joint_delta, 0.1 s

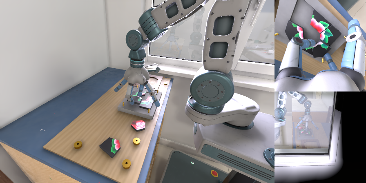R joints -45 47 0 130 0 50 -92, 454 109 62, 0 0 -100, 0 100 0, 50, tips 0 -34 157, 110 0 149, 0 34 157, -116 0 145. Torso joints 529. Base. Camera 216 545 393, 40 -76 -51, -87 -49 4

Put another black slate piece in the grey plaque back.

R500500504498500498506485t500504499i501500499m500495499r500500500
